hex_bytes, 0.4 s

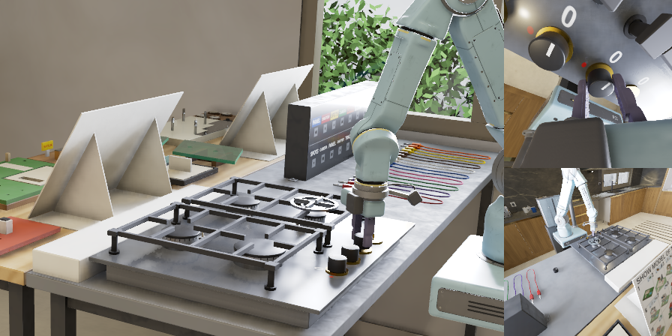R 249 507 1563, 0 100 1, -40 -1 92, 32. Base. Camera 585, 1 23 97, 100 -5 0

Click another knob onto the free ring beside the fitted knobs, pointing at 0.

7FB802898800800800FEB800800800
